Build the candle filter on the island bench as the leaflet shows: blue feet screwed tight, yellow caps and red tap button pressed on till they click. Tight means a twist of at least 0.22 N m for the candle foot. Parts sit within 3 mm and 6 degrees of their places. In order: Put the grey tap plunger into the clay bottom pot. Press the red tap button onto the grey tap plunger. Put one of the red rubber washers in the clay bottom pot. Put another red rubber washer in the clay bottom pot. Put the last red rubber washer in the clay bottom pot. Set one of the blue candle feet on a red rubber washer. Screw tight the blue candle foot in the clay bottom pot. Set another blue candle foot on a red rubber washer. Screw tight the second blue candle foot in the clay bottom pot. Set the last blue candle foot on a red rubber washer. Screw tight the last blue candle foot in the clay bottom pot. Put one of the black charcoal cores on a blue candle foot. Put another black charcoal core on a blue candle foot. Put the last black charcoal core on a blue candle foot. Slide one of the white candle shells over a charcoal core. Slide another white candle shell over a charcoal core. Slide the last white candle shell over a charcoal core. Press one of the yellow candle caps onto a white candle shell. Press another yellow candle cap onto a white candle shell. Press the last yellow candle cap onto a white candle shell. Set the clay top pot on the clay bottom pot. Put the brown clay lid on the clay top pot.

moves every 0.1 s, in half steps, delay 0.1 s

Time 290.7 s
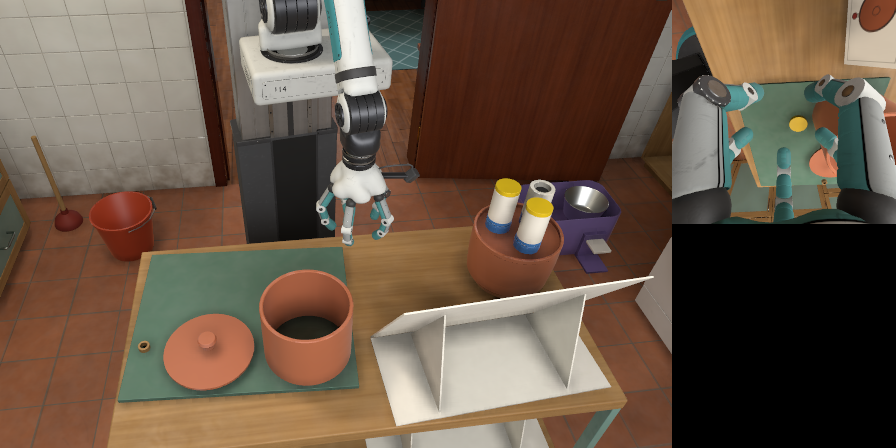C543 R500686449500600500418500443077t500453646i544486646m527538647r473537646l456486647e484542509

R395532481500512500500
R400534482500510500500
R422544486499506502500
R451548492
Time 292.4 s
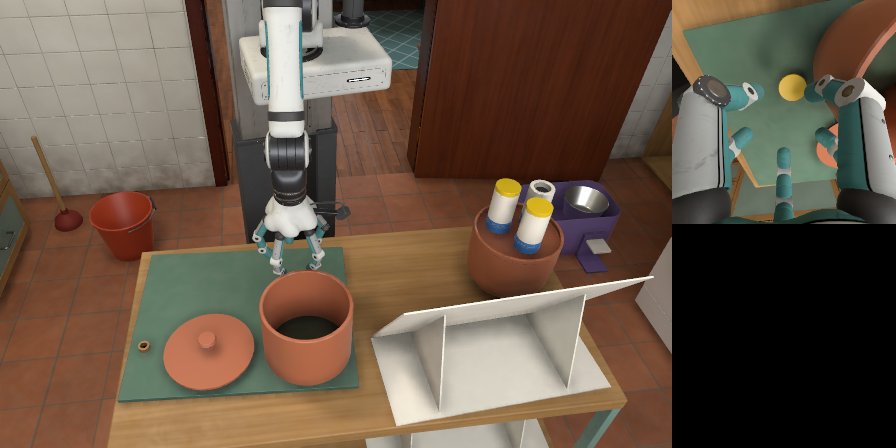C543 R477701444500600500414500449077t500453646i544486646m527538647r473537646l456486647e475550497

R497570500
R497570500
R499568502
R499564502
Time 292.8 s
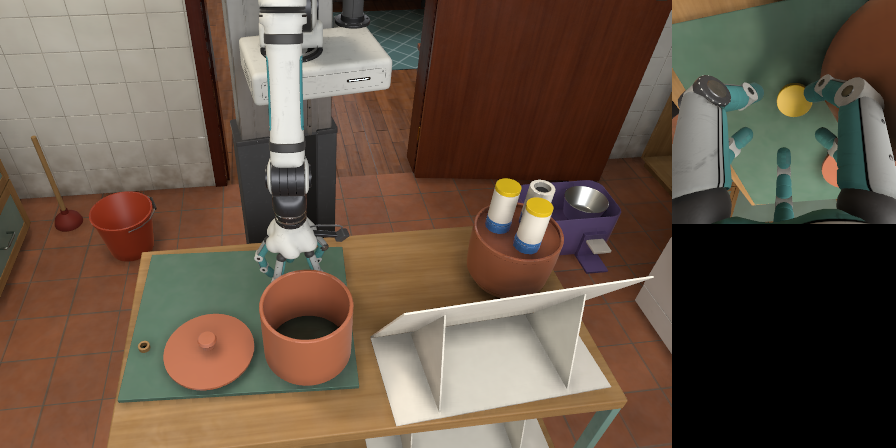C543 R477716444500600500414500449077t500453646i544486646m527538647r473537646l456486647e475561487

R500552503
R499536502
R499518502
hold
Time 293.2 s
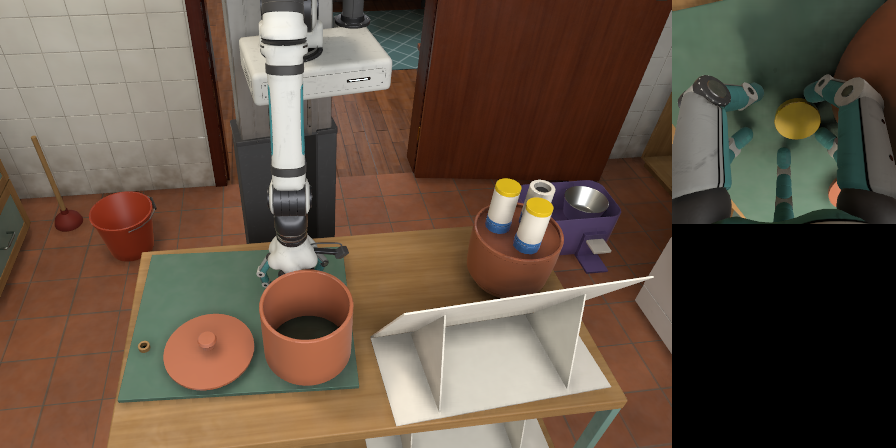C543 R477725444500600500414500449077t500453646i544486646m527538647r473537646l456486647e475567482

hold
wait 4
R499496502
hold
hold
